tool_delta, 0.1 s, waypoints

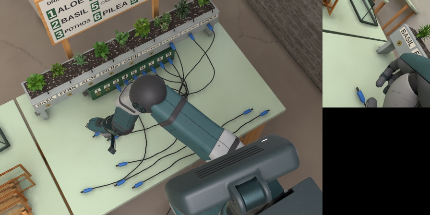R -235 1563 610, 4 100 6, -90 1 43, 14, tips 18 26 107, 17 67 108, 6 43 74. Base. Camera 1684, -1 91 42, 100 1 0

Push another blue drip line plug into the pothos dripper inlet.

R603473532484546534501t500500500i499500500m500500500 B500500500
